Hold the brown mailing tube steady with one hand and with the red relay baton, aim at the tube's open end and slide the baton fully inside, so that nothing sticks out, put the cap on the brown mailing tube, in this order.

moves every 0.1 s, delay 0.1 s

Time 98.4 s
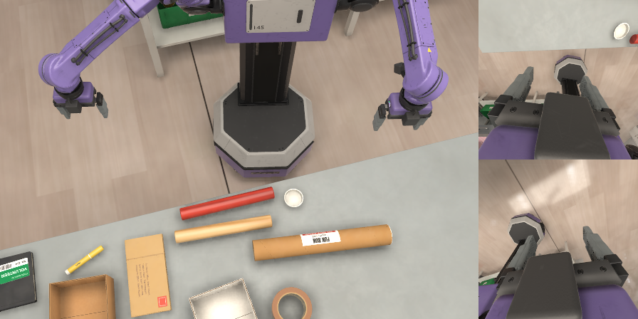C567 R390789405500600500400500497094e455713455 L600775389500600500400500497094e589705471

hold
B504500500
B514500500
B528500500
B542500500
B553500500
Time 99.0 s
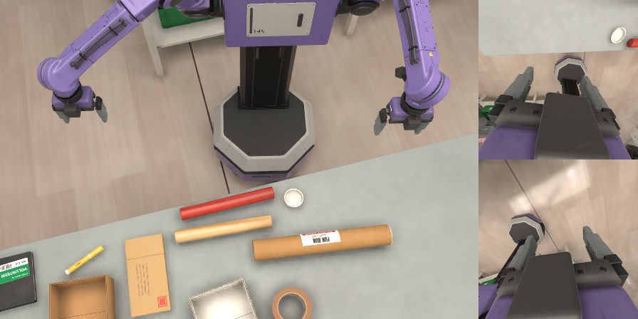C567 R390788399500600499400500497094e455713450 L601774383500600499400500497094e590705466

B561500500
B565500500
B566500500
B562500500
B555500500
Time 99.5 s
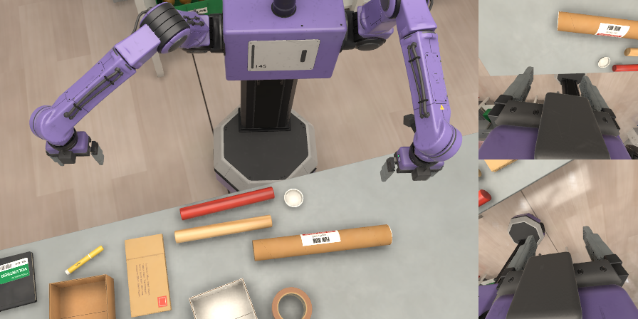C567 R391789366500600500400500497094e455713420 L601775350500600500400500497094e590705435

B545500500
B532500500
B517500500
hold
hold
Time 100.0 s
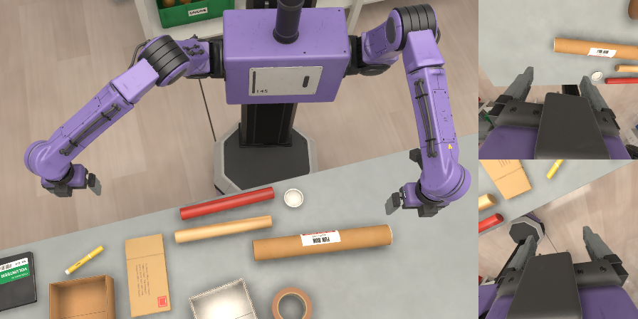C567 R392790348500600501400500497094e456713399 L602775332500600501400500497094e591705415

hold
hold
hold
R506503498500496500468
R514505501500490500500
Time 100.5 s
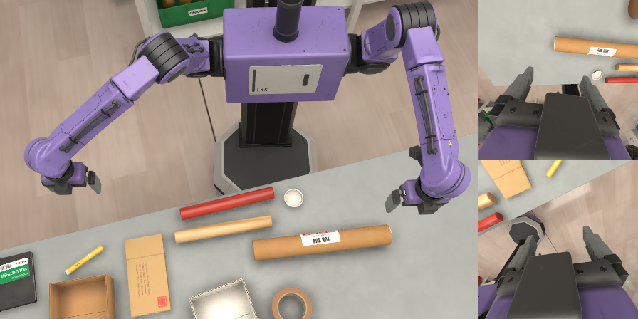C567 R392789349500600500400500497094e456713399 L602775333500600500400500497094e591705415

R527509502500481500500
R537513501500474500500
R544517499500469500500
R546518499500467500500e522492510
R547519500500466500500
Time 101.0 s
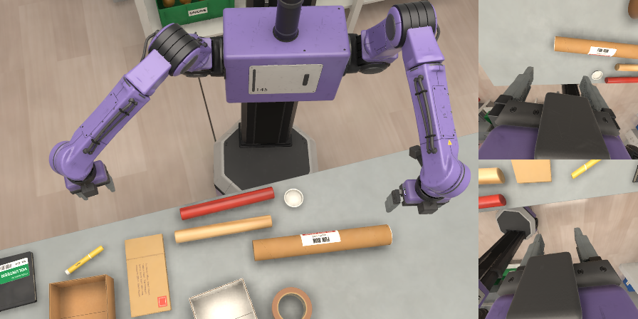C567 R406795349500600500407500464062e462710402 L602775333500600500400500497094e591705415

R547518501500466500500
R547518500500467500500
R546518500500467500500
R547518499500467499500e512497509
R547518500501466499500
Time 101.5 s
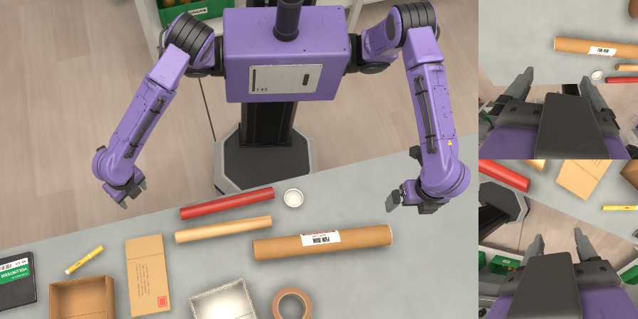C567 R426803349499600500438499422062e470707407 L602775333500600500400500497094e591705415

R547518500501466499500
R546519500500467500500
R546518500500467500500
R546518500500467499500e507499502
R545517500500468499500
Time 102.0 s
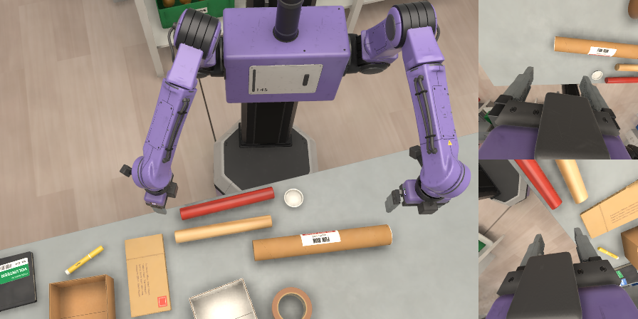C567 R447811349499600500485500401062e475706410 L602775333500600500400500497094e591705415

R542517500500470499500
R533513500500477500500
R523509500500484499500
R511504500500492499500
hold
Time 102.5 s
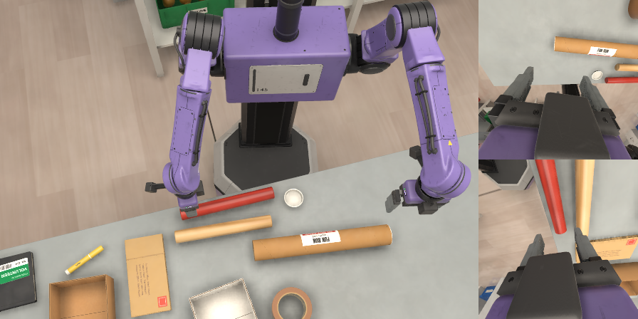C567 R463817349500600501523501403062e477707410 L602775333500600500400500497094e591705415

hold
R500500500
hold
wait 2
R500508500
R500518500
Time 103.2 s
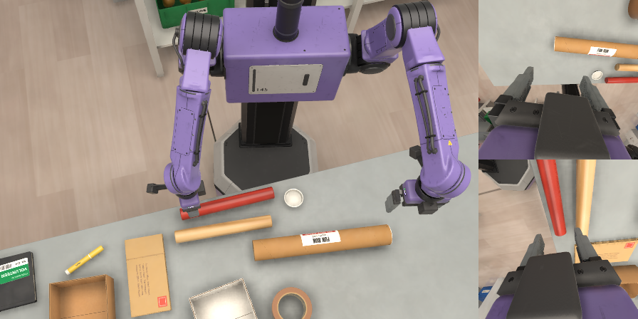C567 R463818349500600501524501403062e477707409 L602775333500600500400500497094e591705415

R500534500
R500546500499499501500e499517471
R500550500e499521468
R500546501e498521471
R500535501e497517478
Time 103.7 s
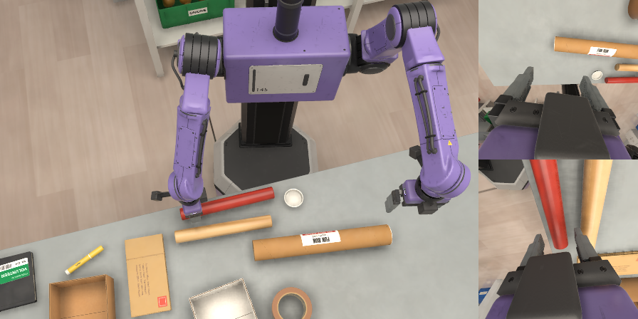C567 R463835349499600500525500403062e476712400 L602775333500600500400500497094e591705415

R500523501e497512485
R500511500e499506492
R500504500e499502497
Re500500499
hold
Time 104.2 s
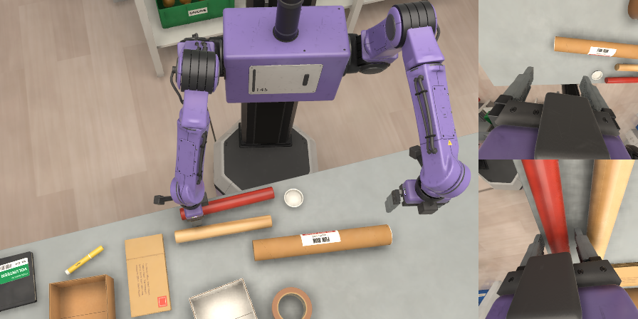C567 R463843349499600500525500403062e475717393 L602775333500600500400500497094e591705415

hold
R500500500500500500460
R500500500500500500460
R500500500500500500460
R500500500500500500490
R500500500500500500490
R500500500500500500490
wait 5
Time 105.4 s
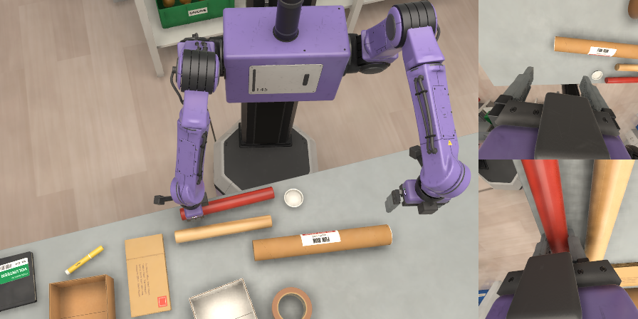C567 R463843349499600500525500403037e475717393 L602775333500600500400500497094e591705415

R500492500 L494504499500505500486
R500482500 L486509498500511500500
R500465500 L473518495500521500500
R500451501e505478533 L463525494500528500500
R500442500500501499500e506477538 L456530493500534500500
R500439498e506479538 L454531492500535500500
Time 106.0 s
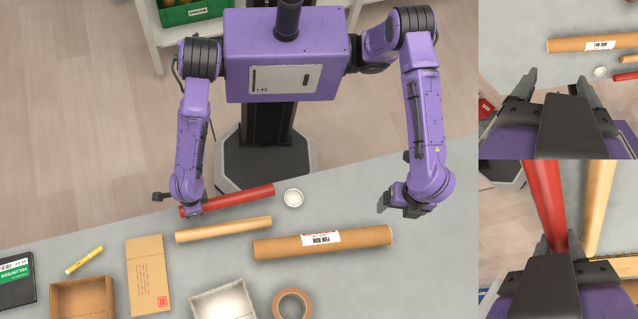C567 R463833349499600499525500403037e476712400 L594780332500600500402500519080e590706413

R501439493501504499500e504484532 L454531491499536500500
R501441487501506499500e504489525 L454531491500536501500
R502443481501509499500 L454531491500536501500
R502444476501511499500 L454531491500535501500
R503446474500512499500 L454531491499535500500
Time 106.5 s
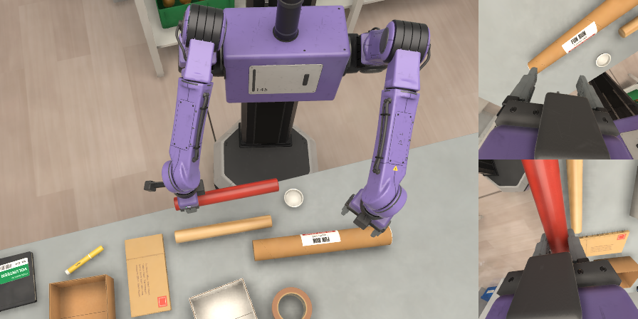C567 R463806345500600500519500402037e478705414 L574794328500600501427500568080e588710405

R503451475500511499500 L454531491499535500500
R502462481500508499500 L455530492499535501500
R501474487500506499500e501502496 L457529493500533501500
R501486494 L467523494500526501500
L477516495499518500500
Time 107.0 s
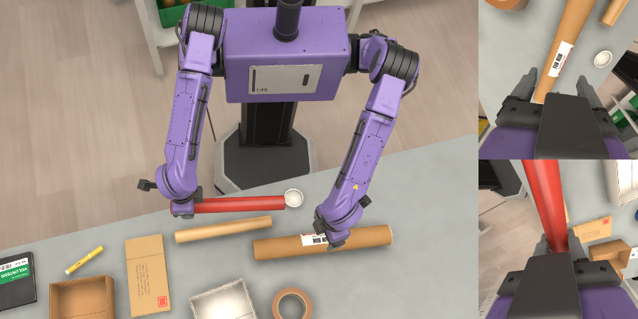C567 R464786335501600500504500400037e478705414 L553808324500600500472500596080e583719395

L488508498499509500500
hold
R500499500500500499500
hold
R500500500
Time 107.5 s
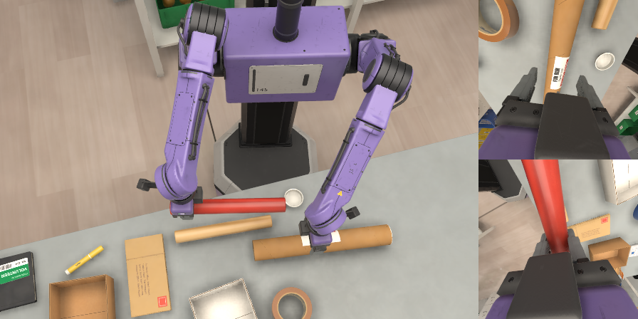C567 R464785335501600500502500400037e479705414 L547812323500600500488500599080e580722392

hold
hold
hold
L501509500
L501520500
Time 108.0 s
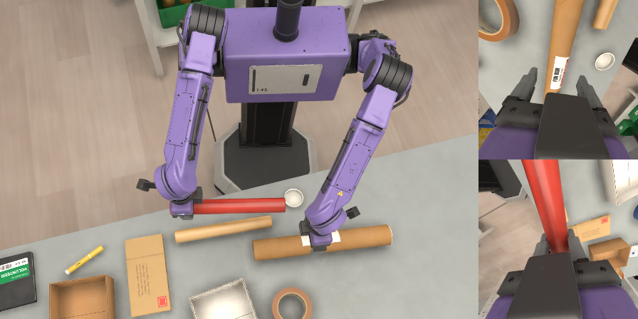C567 R464785335501600500502500400037e479705414 L547812323500600500488500599080e580722392

L500538500
L500550499
L500556500
L500552500
L500539500
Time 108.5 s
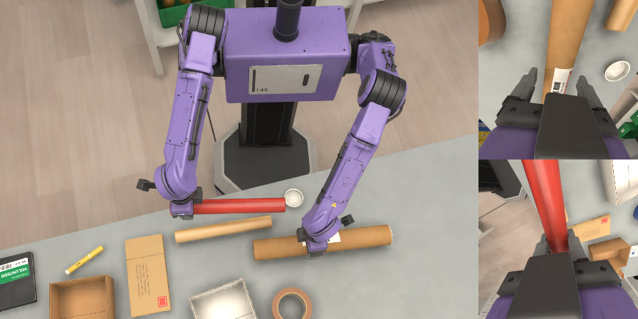C567 R464785335501600500502500400037e479705414 L547831323500600501488500599080e579729387

L500526500
L500513500
L500505501
hold
hold
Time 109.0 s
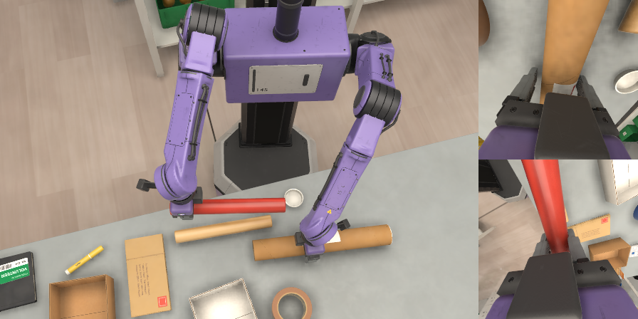C567 R464785335501600500502500400037e479705414 L547840323500600500488500599080e577735383

hold
L500499500500500501460
L500499500500500501460
L500500500500500500460
L500500500500500500490
L500500500500500500490
R500499500 L500500501500500500490
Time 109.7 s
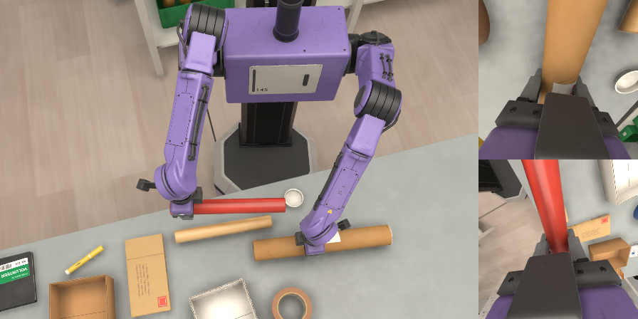C567 R464785335501600500502500400037e479705414 L547840323500600500488500599059e577735383

hold
hold
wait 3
L500491500
L500481500
L500464500
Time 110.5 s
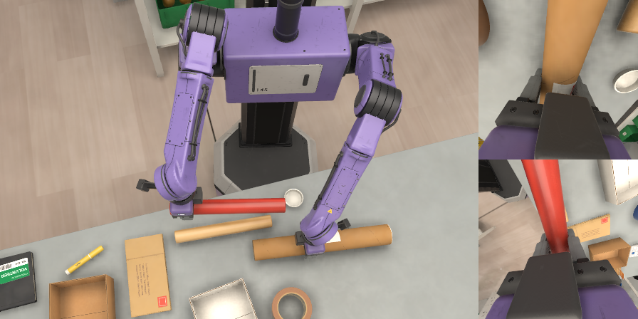C567 R464785335501600500502500400037e479705414 L547839323500600500488500599059e577734383

L501451501
L502442501
L505441502
L514451504500501500500
L527462508500502500500
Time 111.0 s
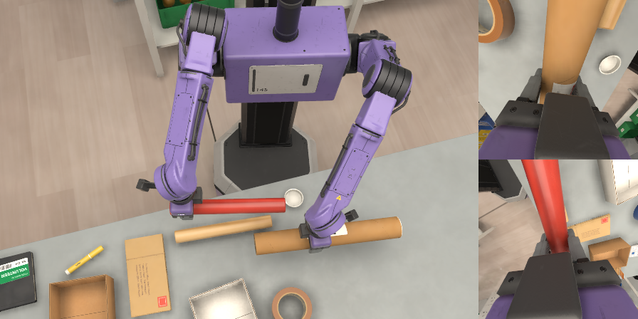C567 R464785335501600500502500400037e479705414 L548817323500600500488500599059e580724390

L542476512501503500500
R502500501 L553486515501503500500
R508505501 L559492517501503499500
R516512501 L560494518500503499500
R528524501e508503495 L561494518500503499500
